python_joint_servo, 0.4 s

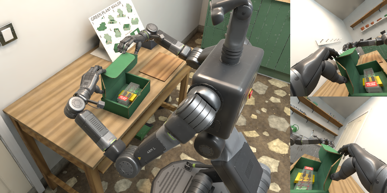R joints 43 25 -14 73 115 -80 -61, 523 -120 1042, -1 80 -60, 18 59 78, 82, tips 13 -3 124, 22 92 126, 4 95 125, -12 97 122, -28 96 107. L joints 31 23 -5 91 104 -72 -51, 501 116 1042, 13 -79 -60, -28 55 -78, 82, tips 14 3 124, 21 -92 126, 4 -96 125, -13 -96 122, -28 -97 106. Torso joints 318. Base. Camera -131 748 1767, 39 -61 -69, -84 -53 0
right.servo_j([0.755, 0.433, -0.249, 1.269, 2.014, -1.391, -1.059])
right.gripper.move(0.082)
right.move_thumb(0.013, -0.003, 0.124)
right.move_index(0.022, 0.092, 0.126)
right.move_middle(0.004, 0.095, 0.125)
right.move_ring(-0.012, 0.097, 0.122)
right.move_little(-0.028, 0.096, 0.107)
left.servo_j([0.549, 0.393, -0.079, 1.581, 1.815, -1.255, -0.887])
left.gripper.move(0.082)
left.move_thumb(0.014, 0.003, 0.124)
left.move_index(0.021, -0.092, 0.126)
left.move_middle(0.004, -0.096, 0.125)
left.move_ring(-0.013, -0.096, 0.122)
left.move_little(-0.028, -0.097, 0.106)
torso.move(0.318)
base.move(0.000, 0.000, 0.000)

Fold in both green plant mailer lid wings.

right.servo_j([0.633, 0.346, -0.160, 1.251, 2.131, -1.332, -1.036])
right.gripper.move(0.080)
right.move_thumb(0.017, -0.002, 0.124)
right.move_index(0.020, 0.093, 0.127)
right.move_middle(0.004, 0.096, 0.125)
right.move_ring(-0.012, 0.096, 0.122)
right.move_little(-0.028, 0.097, 0.106)
left.servo_j([0.431, 0.272, 0.002, 1.555, 1.924, -1.181, -0.904])
left.gripper.move(0.081)
left.move_thumb(0.017, 0.002, 0.125)
left.move_index(0.020, -0.091, 0.126)
